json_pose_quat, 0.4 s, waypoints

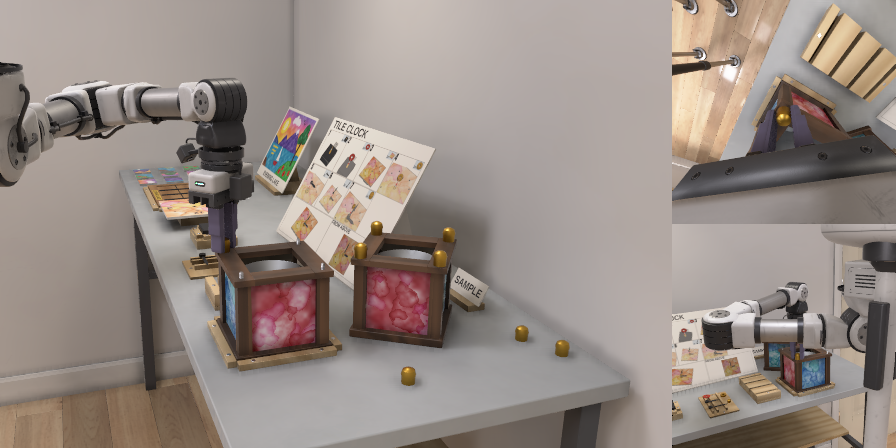R 549 -118 148, -1 0 -100, 94 35 -1, 20. Base. Camera -59 -1013 504, 66 69 -29, 73 -69 1
{"arm": {"position": [0.549, -0.118, 0.148], "rotation": [0.004, -0.570, -0.821, 0.003], "gripper": 0.020}, "base": [0.000, 0.000, 0.000]}

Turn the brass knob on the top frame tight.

{"arm": {"position": [0.550, -0.118, 0.150], "rotation": [0.003, -0.622, -0.783, 0.000], "gripper": 0.035}}
